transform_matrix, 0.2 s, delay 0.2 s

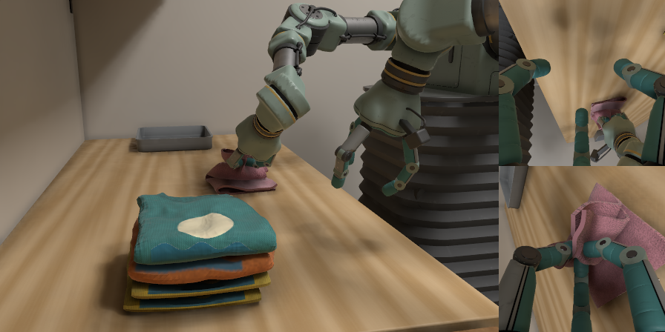R 519 -28 60, 16 -78 -60, -3 61 -79, 5, tips 0 -12 145, 9 3 142, -10 5 142. L 393 282 104, 20 -33 -92, 87 50 1, 79, tips 0 48 147, 41 -24 147, -41 -24 147. Base. Camera 684 927 289, -18 -95 -24, -98 18 0
right matrix: -0.987 -0.027 0.158 0.519 -0.141 0.609 -0.780 -0.028 -0.075 -0.793 -0.605 0.060; gripper: 0.005; thumb: 0.000 -0.012 0.145; index: 0.009 0.003 0.142; middle: -0.010 0.005 0.142
left matrix: -0.457 0.866 0.203 0.393 0.799 0.500 -0.333 0.282 -0.390 0.010 -0.921 0.104; gripper: 0.079; thumb: 0.000 0.048 0.147; index: 0.041 -0.024 0.147; middle: -0.041 -0.024 0.147
base: 0.000 0.000 0.000

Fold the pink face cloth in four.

right matrix: -0.987 -0.026 0.157 0.519 -0.141 0.609 -0.781 -0.041 -0.075 -0.793 -0.605 0.060; gripper: 0.012; thumb: 0.000 0.009 0.132; index: -0.015 -0.008 0.124; middle: 0.014 -0.008 0.125
left gripper: 0.080
base: 0.000 0.010 0.000
